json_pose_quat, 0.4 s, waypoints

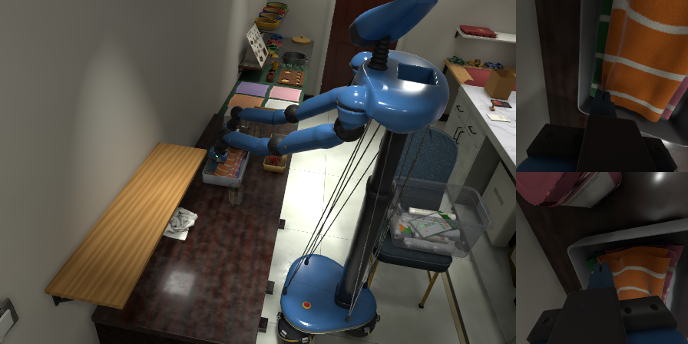R 749 -235 66, 28 4 -96, -95 -11 -28, 3. L 718 23 65, 28 4 -96, -95 -12 -28, 2. Base. Camera 60 1590 1247, 21 -79 -57, -95 -30 7
{"right": {"position": [0.749, -0.235, 0.066], "rotation": [0.107, -0.741, 0.657, -0.093], "gripper": 0.003}, "left": {"position": [0.718, 0.023, 0.065], "rotation": [0.106, -0.741, 0.657, -0.092], "gripper": 0.002}, "base": [0.000, 0.000, 0.000]}

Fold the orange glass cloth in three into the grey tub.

{"right": {"position": [0.749, -0.236, 0.065], "rotation": [0.103, -0.741, 0.657, -0.094], "gripper": 0.024}, "left": {"position": [0.717, 0.023, 0.064], "rotation": [0.106, -0.741, 0.657, -0.091], "gripper": 0.024}}
